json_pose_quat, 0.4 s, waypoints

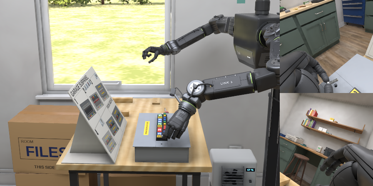R 503 -470 190, 61 43 -67, 74 0 67, 24, tips 12 21 104, 20 57 105, 5 57 105, -8 34 55, -18 33 50. L 592 445 86, 38 -22 -90, -49 -87 0, 0, tips 15 -29 90, 16 -46 92, 5 -37 56, -8 -35 50, -18 -34 45. Base. Camera 861 1698 619, -14 -95 -27, -99 15 -1
{"right": {"position": [0.503, -0.470, 0.190], "rotation": [0.102, 0.590, 0.699, 0.392], "gripper": 0.024, "thumb": [0.012, 0.021, 0.104], "index": [0.020, 0.057, 0.105], "middle": [0.005, 0.057, 0.105], "ring": [-0.008, 0.034, 0.055], "little": [-0.018, 0.033, 0.050]}, "left": {"position": [0.592, 0.445, 0.086], "rotation": [0.058, 0.943, -0.245, 0.219], "gripper": 0.000, "thumb": [0.015, -0.029, 0.090], "index": [0.016, -0.046, 0.092], "middle": [0.005, -0.037, 0.056], "ring": [-0.008, -0.035, 0.050], "little": [-0.018, -0.034, 0.045]}, "base": [0.000, 0.000, 0.000]}

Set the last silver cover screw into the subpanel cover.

{"right": {"rotation": [0.102, 0.588, 0.700, 0.393], "thumb": [0.013, 0.021, 0.104], "middle": [0.005, 0.058, 0.105], "ring": [-0.008, 0.034, 0.054]}, "left": {"position": [0.592, 0.445, 0.088], "rotation": [0.058, 0.942, -0.247, 0.220], "thumb": [0.015, -0.032, 0.089], "index": [0.016, -0.044, 0.090], "middle": [0.005, -0.037, 0.057]}}
